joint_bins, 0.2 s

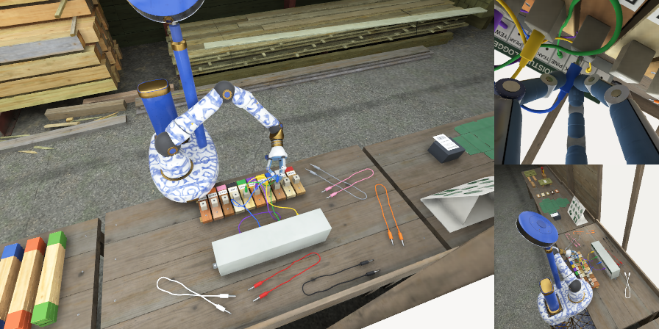R joints -107 57 -23 87 -43 66 42, 259 465 109, 85 -23 -48, 24 97 -4, 5, tips 0 -22 146, 6 1 148, -3 1 145. Torso joints 578. Base. Camera 917 121 1092, -61 17 -77, 30 95 -3

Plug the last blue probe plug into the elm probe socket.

128 131 129 127 128 127 130 58 128 133 124 124 125 120 133 125 121 128 128 128 128
